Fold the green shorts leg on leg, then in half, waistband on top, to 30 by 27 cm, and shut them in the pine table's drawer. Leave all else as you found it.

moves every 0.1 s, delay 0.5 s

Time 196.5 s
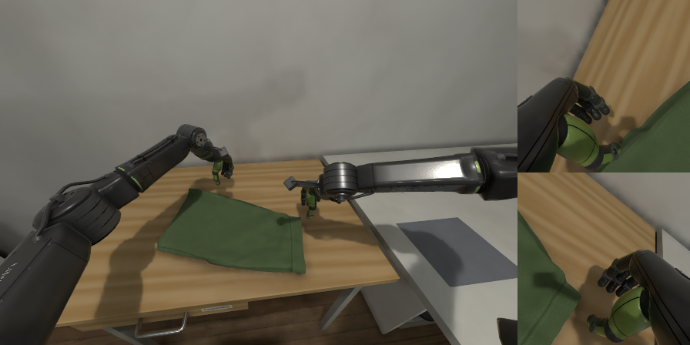C537 R541611345499600496495504600040t515519624i521575625m504574625r487575622l473577609e611536293 L472607383495599492446490417040t515481625i521426625m504425625r487425622l472424610e422564302 E494538

R497500477503484501500 L531497481500509499500
R496502478503484501500e513512483 L531498480500510499500
R494503479503484501500e513515484 L531499481500510500500
R494504481502484502500 L531501481500509500500
R493505483502485502500t500499500m500501500l500501500 L531502482500509500500i500499500l500499500
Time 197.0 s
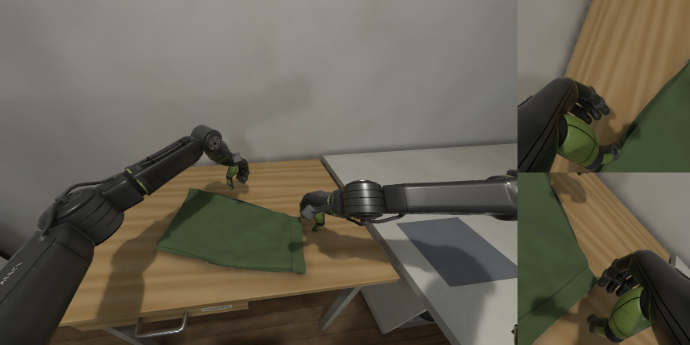C537 R541611334499600501469498595040t515519624i521575625m504574625r487575622l473577609e619540285 L485606374493599493434490426040t515481625i521426625m504425625r487425622l472424610e423564303 E494538

R493507484502486502500 L530504482499509500500
R493507486502487502500e503512493 L530506482499509500500
R493507488502489502500 L529507483500508500500
R493506489502490501500i500501500r500501500 L528507484500508500500
R493505490501491501500 L526508485500508500500
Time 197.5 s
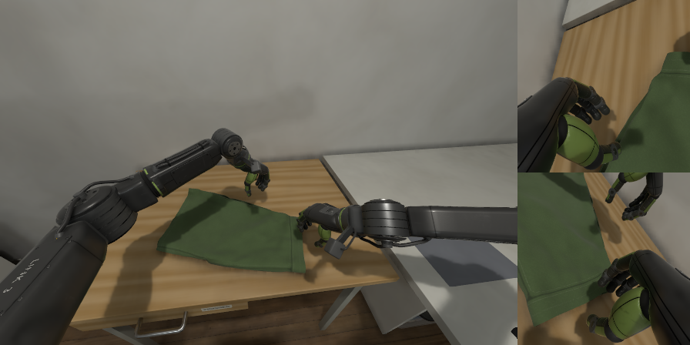C537 R538612322495600506440492579040t515519624i521575625m504574625r487575622l473577609e626547275 L504606364492599494421490440040t515481625i521426625m504425625r487425622l472424610e431565305 E494538

R494504492501492501500 L525509486500508500500
R497502495501495501500 L523509487500507500500e519502501
L522509487500506500500e516497501
L520508488500506500500e515494501
R498499499 L518508490500506500500t500501500m500499500r500499500l500499500e514494500
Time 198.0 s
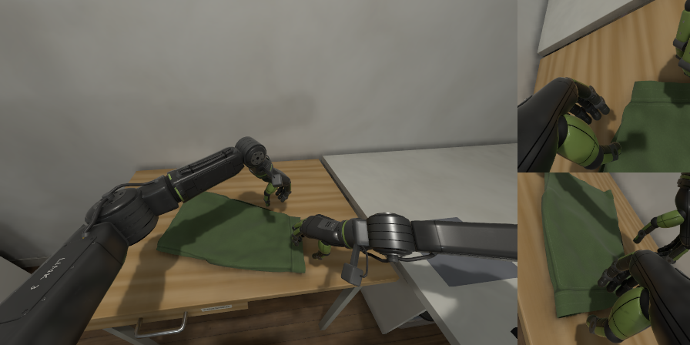C537 R534617316490599509424487564042t515519624i521575625m504575625r487576622l473578609e627551273 L520610355490599495412488453041t515481625i521425625m504425625r487425622l472423610e441568306 E494538

L516507491500505500500e514499499
L513506492500504500500e513502499
L508503494
hold
hold
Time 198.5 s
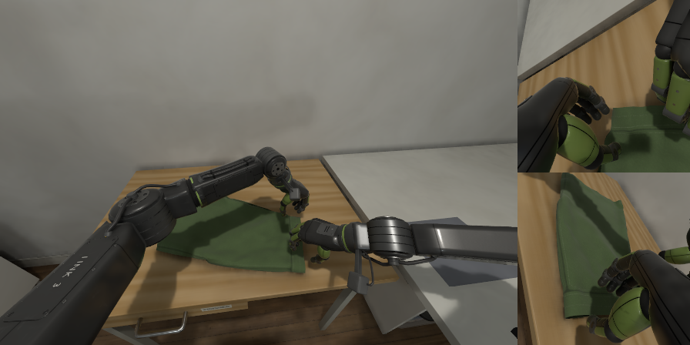C537 R533617314489599509421486559042t515519624i521575625m504575625r487576622l473578609e627551273 L532615349488599496407488465041t515481625i521425625m504425625r487425622l472423610e449567306 E494538

hold
hold
R499505498 L500504499
R499512498501500502500 L501510499500500501500
R499515498502500503500 L501513499
